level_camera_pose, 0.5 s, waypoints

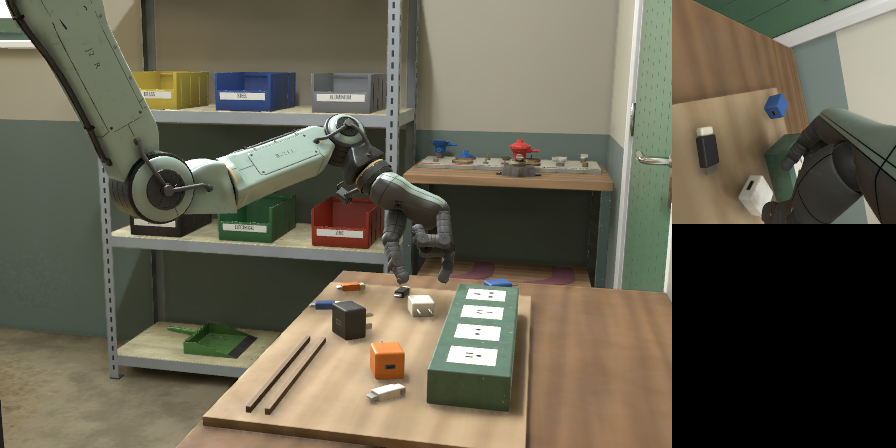R 141 329 1244, 5 82 -57, 100 0 9, 28, tips 20 24 149, 20 88 150, 8 53 90, -13 48 80. Base. Camera 1201, 0 20 98, 100 -1 0
R535582561505582443600500509028t500500500i500500500m500500500r500500500 B500500500

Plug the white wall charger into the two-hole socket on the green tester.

R535585560506579439600500509027t500501500m499500500
